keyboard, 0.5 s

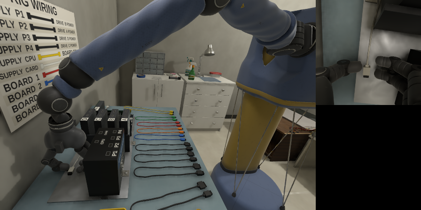R -265 425 360, -1 100 4, 99 0 17, 26, tips 0 -24 159, 15 24 160, -15 24 159. Base. Camera 1231, 3 41 91, 100 -7 0

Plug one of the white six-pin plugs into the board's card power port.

> x14 thumb 0 6 0 index 0 -9 0 middle 0 -8 0
